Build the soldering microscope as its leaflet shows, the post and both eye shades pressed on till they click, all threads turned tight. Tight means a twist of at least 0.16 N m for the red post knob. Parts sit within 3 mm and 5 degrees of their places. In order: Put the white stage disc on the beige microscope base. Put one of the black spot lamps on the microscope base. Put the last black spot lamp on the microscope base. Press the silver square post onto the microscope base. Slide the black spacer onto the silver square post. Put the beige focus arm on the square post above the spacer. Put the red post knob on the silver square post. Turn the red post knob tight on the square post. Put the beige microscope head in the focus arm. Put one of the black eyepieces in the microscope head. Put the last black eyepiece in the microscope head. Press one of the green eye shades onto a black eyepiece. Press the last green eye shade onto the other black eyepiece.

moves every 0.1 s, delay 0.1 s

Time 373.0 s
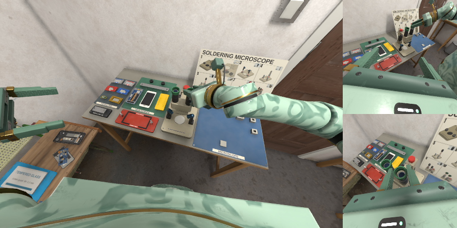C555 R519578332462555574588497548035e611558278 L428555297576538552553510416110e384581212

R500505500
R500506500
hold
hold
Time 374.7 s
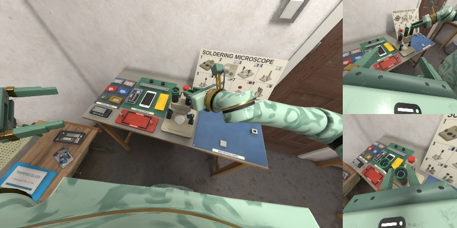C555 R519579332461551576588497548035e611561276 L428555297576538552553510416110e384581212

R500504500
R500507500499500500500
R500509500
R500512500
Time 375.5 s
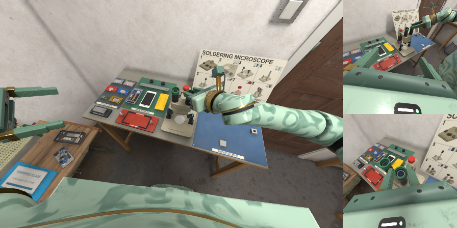C555 R519580332460548578588497547035e612562276 L428555298576538553553511416110e384581212

hold
R499508501
R499502501495500498511
R499501501
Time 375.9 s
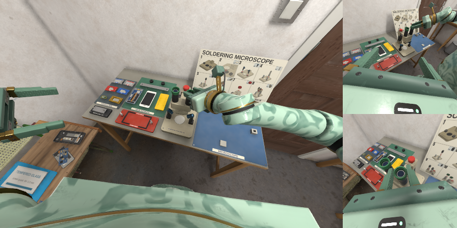C555 R519580332460550577588497548037e612562275 L428555297576538553553510416110e384581212

hold
R500498499
hold
hold
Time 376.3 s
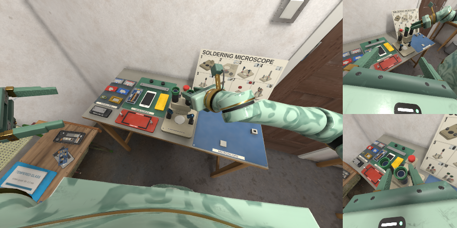C555 R519580332460552576588497548046e611561276 L428555297576538552553510416110e384581212

hold
hold
R503493493
R506485487
R505478485
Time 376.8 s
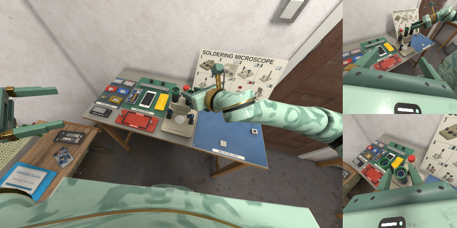C555 R520579331461552576588497548046e612560276 L428555297576538552553510416110e384581212

R499474488500500500512
R485475502
R471480517500500500508
R467484522
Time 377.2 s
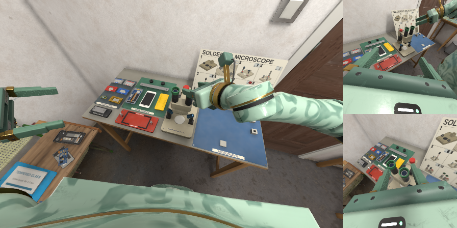C555 R518569328461552576588497548058e610555280 L428555297576538552553510416110e384581212

R471486520500500500504
R480490514
R489495507
R494497504
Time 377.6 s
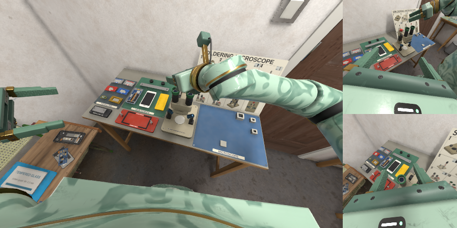C555 R506563336461552576588497547070e598551290 L428555297576538552553510416110e384581212

R497498502
R498499501
hold
hold
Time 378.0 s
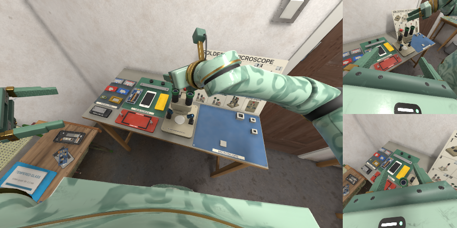C555 R504562338461552576588497548070e596551291 L428555297576538552553510416110e384581212

hold
R511498500
R523495500500500501510
R535493500
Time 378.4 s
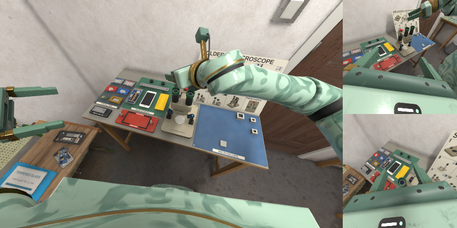C555 R508562338461552576588497548072e598550290 L428555297576538552553510416110e384581212

R543492500499500501504
R547491501
R549491501500500500508
R550491501500500500500
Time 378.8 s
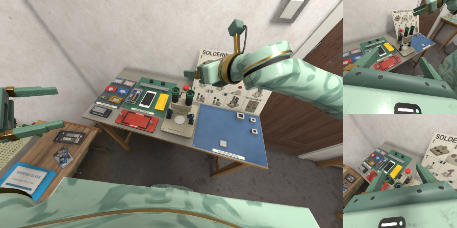C555 R526558338460552575588499548092e614547279 L428555297576538552553510416110e384581212

R549491500499500501504
R547491500
R541492501500500500504
R529494501500500500500
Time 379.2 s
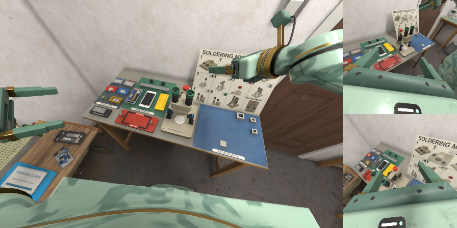C555 R547555338460552575588500548100e628543262 L428555297576538552553510416110e384581212

R517497500
R509498500
R504499500
R503499500
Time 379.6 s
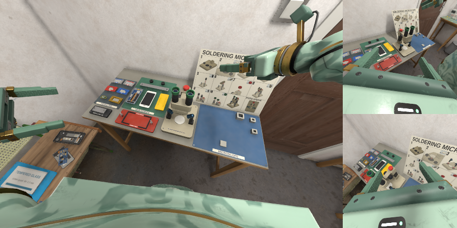C555 R554553338459553575588500548100e633541255 L428555297576538552553510416110e384581212

hold
R500500500
hold
hold
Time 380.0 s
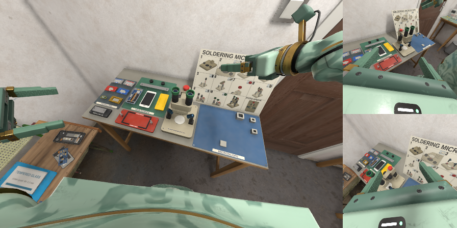C555 R555553339460553575588500548100e633541254 L428555297576538552553510416110e384581212

hold
hold
hold
hold
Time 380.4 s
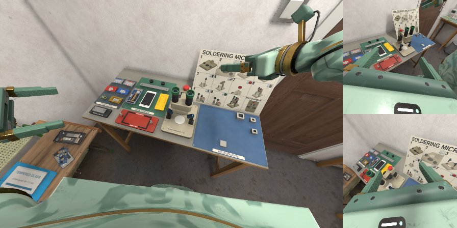C555 R555553339460553575588500548100e633541254 L428555297576538552553510416110e384581212

hold
hold
hold
hold
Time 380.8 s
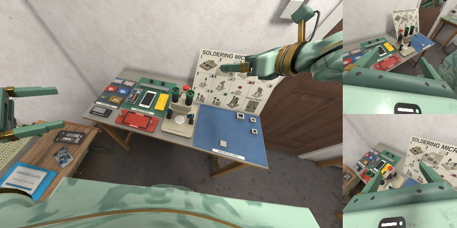C555 R555553339460553575588500548100e633541254 L428555297576538552553510416110e384581212

done
